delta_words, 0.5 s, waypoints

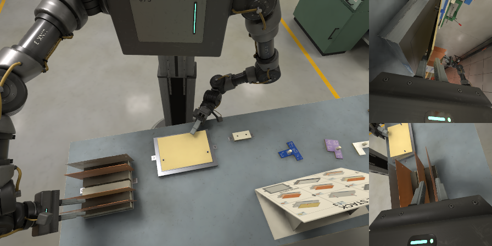R -328 690 96, 58 78 24, 18 16 -97, 26. L 40 841 443, -49 16 -86, 4 -98 -20, 19. Base. Camera 1717, 0 86 51, 100 0 0

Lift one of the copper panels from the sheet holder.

R left 1 down 60 away 9 L right 0 tipaway 0 open 15 B500500500
